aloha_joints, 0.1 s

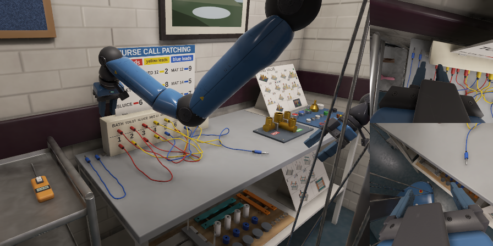R joints -24 -17 129 40 -94 -62, 284 34 882, -6 68 -73, 100 9 0, 94. L joints 72 35 87 11 -100 -22, 308 782 977, 29 29 -91, 72 -70 1, 30. Torso joints 656. Base. Camera -560 358 1269, 93 14 -35, 15 -99 0
[1.257, 0.613, 1.514, 0.192, -1.742, -0.389, 0.31, -0.421, -0.294, 2.243, 0.704, -1.636, -1.078, 1.00, 0.656, 0.000, 0.000, 0.000]

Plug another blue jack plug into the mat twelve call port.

[1.331, 0.587, 1.425, 0.254, -1.559, -0.479, 0.31, -0.420, -0.293, 2.242, 0.704, -1.637, -1.079, 1.00, 0.656, 0.000, 0.000, 0.000]
